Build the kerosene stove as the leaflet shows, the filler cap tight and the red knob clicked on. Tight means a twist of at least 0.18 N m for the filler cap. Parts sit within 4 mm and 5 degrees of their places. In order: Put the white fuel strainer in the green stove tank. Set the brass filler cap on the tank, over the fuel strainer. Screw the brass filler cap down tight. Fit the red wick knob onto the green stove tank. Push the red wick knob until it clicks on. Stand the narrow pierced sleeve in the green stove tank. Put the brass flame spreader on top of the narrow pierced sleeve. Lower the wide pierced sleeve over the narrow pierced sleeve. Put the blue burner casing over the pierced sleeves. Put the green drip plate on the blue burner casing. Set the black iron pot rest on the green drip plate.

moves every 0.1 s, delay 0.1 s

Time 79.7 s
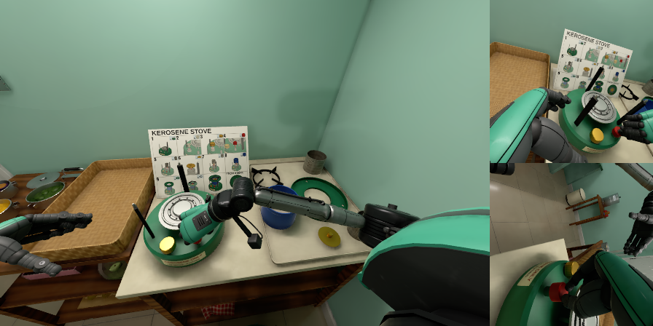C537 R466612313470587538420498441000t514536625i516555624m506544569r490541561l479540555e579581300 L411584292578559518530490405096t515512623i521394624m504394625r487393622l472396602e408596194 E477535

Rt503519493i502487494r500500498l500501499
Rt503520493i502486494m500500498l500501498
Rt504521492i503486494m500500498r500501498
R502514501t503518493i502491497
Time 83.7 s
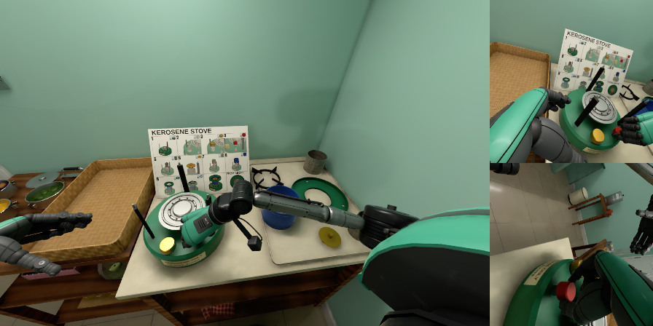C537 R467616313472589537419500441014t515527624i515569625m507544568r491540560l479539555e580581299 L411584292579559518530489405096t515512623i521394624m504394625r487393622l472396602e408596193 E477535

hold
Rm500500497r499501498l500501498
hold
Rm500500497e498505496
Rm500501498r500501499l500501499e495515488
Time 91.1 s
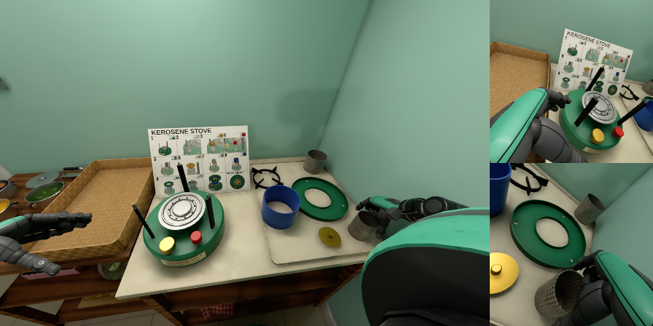C537 R609623332500600501492499600063t515493625i515600625m506543574r490541566l479539559e585597233 L411584292578559518530489405096t515512623i521394624m504394625r487393622l472396602e408596193 E477535

hold
Rt500502500i500497500
Rt500504500i500495500
Rt500504500i500495500
Rt500504500i500495500
Rt500504500i500495500
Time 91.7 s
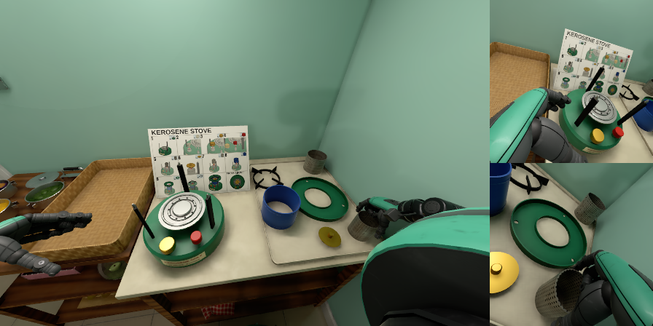C537 R608623332500600501492499600055t515498625i515594625m506543574r490541566l479539559e585597233 L411584292579559518530489405096t515512623i521394624m504394625r487393622l472396602e408596193 E477535

Rt500504500i500495500
Rt500503500i500495500
Rt500503500i500495500
Rt500503500i500495500
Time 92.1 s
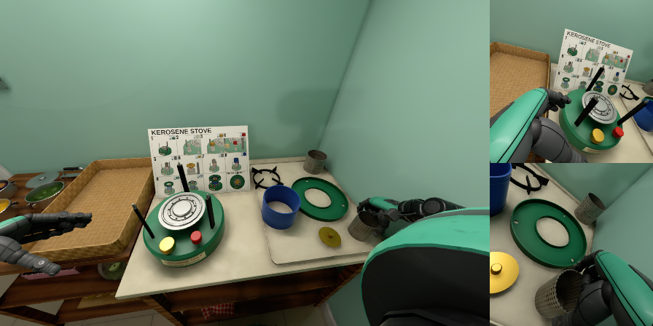C537 R608623332500600501492499600048t515502625i515587625m506543574r490541566l479539559e585597233 L411584292579559518530489405096t515512623i521394624m504394625r487393622l472396602e408596193 E477535

Rt500503500i500495500
Rt500500499i501500500
Rt500505500i500494500
Rt500512500i501487499m500500497r500500497l500500498
Rt501518500i501482499l501500497
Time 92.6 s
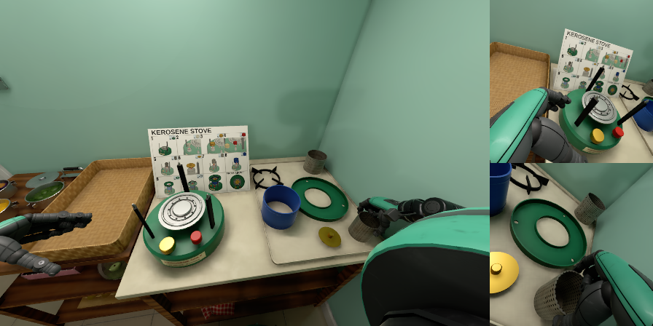C537 R608623332500600501492499600045t515504624i515584625m506543573r490541565l479539559e585597233 L411584292579559518530489405096t515512623i521394624m504394625r487393622l472396602e408596193 E477535

R500499500m501500497
R500493500t501520499i501482498m501500497r500500497l501501497
R499485501500499500500m500500497
R497474502500496500500m500500497r500500497l500500498
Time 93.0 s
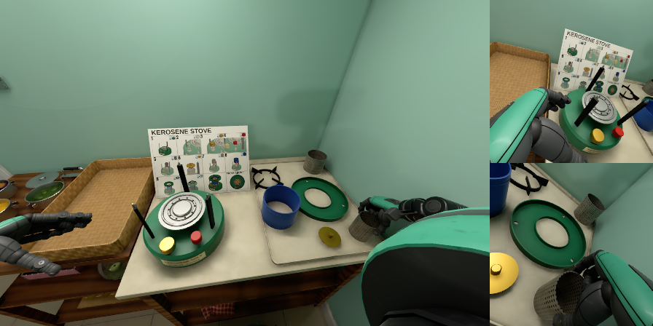C537 R608620333500600501491499600043t515505624i515583625m507543569r491541561l479540555e586597233 L411584292579559518530489405096t515512623i521394624m504394625r487393622l472396602e408596193 E477535

R493465505500493500500i502482498m500500497r499500497l500500498
R486458510500490500500
R477455515500489500500m500500497r500501497l500501498
R469459519500489500500
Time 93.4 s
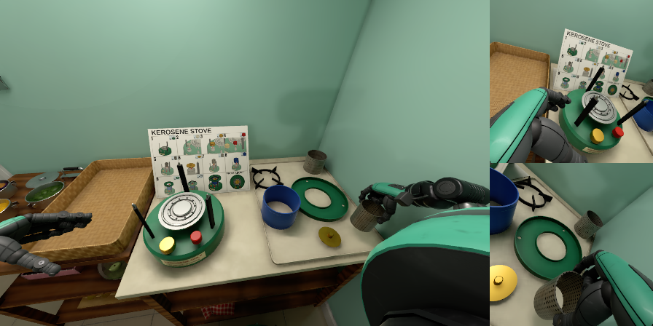C537 R603604336500600501479499598043t515505624i515583625m507543565r490541558l479540553e593594240 L411584292578559518530489405096t515512623i521394624m504394625r487393622l472396602e408596193 E477535

R461466521500489500500
R456474522500489501500m500501499r499501499l500501499
R452479521500489501500
R450484520500489500500
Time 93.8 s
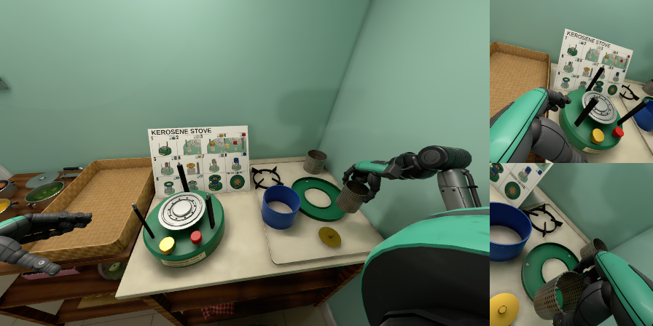C537 R585592345500600500464499593043t515505624i516583625m507544564r490542557l478541551e599590253 L411584292578559518530489405096t515512623i521394624m504394625r487393622l472396602e408596193 E477535

R448488519500490500500
R447491517500491501500
R446493515501491501500e498494530
R445495513501491501500
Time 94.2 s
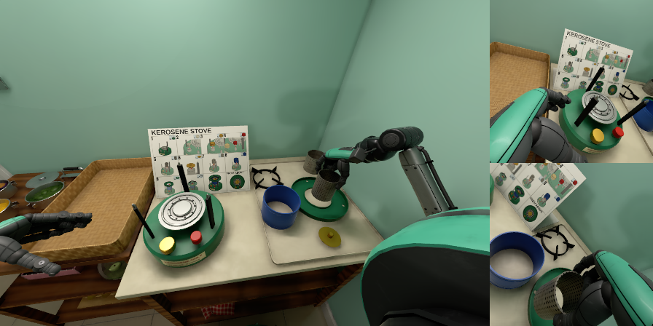C537 R564588352500600500451500587043t515505624i516583625m507544563r490542556l478541551e600586266 L411584292578559518530489405096t515512623i521394624m504394625r487393622l472396602e408596193 E477535

R444496511501491501500
R443497509501492501500
R443498507500492501500
R443498505500493501500
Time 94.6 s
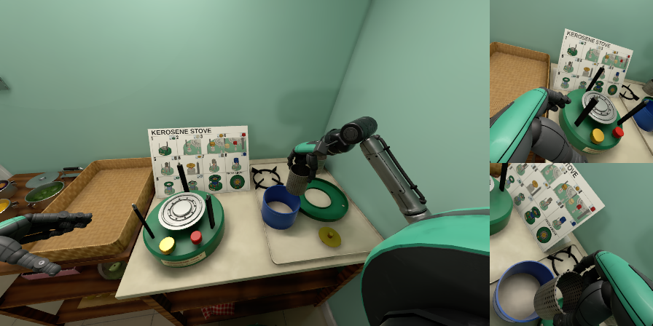C537 R541587356501600500441500581043t515505624i516583625m507544563r490542556l478541551e599582279 L411584292578559518530489405096t515512623i521394624m504394625r487393622l472396602e408596193 E477535

R443498503501493501500
R442498500501493501500e476501529
R442499498500493501500e469505528
R442499496500494501500
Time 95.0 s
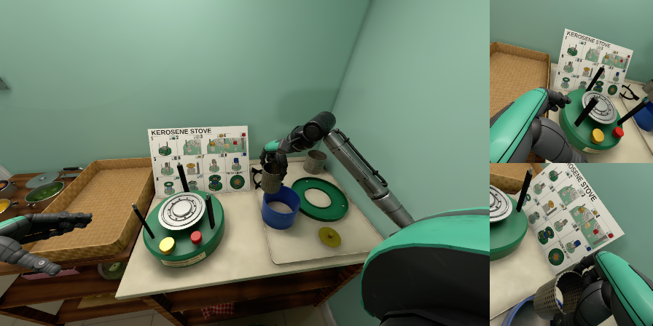C537 R518587356501600500434501575043t515505624i516583625m507544563r490542556l478541551e590581291 L411584292578559518530489405096t515512623i521394624m504394625r487393622l472396602e408596193 E477535

R442499494501494501500
R443498491501495501500
R444498489500495501500
R444498487500495501500
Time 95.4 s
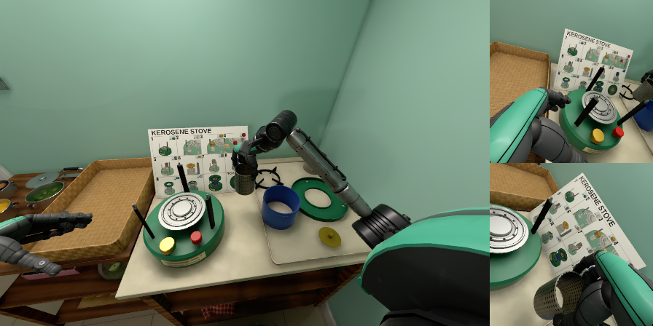C537 R495587353501600500428500570043t515506624i516583625m507544563r490542556l478541551e574583301 L411584292578559518530489405096t515512623i521394624m504394625r487393622l472396602e408596193 E477535

R445498485501496501500
R446498482501496501500
R447498480500497501500
R448498479500497501500
